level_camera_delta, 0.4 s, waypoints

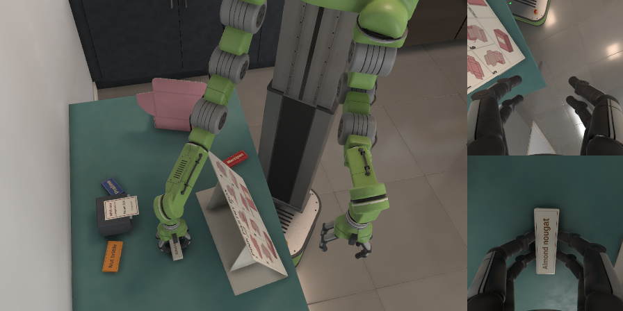R -147 1413 669, 0 100 0, 95 0 31, 31, tips 19 -21 147, 18 26 146, -18 24 146, -18 -23 146. L 347 1105 525, 0 100 0, 98 0 -21, 75, tips 19 45 147, 18 -46 147, -18 -46 147, -18 46 147. Base. Camera 1428, 3 80 60, 100 -4 0

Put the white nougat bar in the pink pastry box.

R500491501501500499485t500508497i500488497m500490497r500508497 L500500500500500500499t500500500m500500500r500500500 B501500500
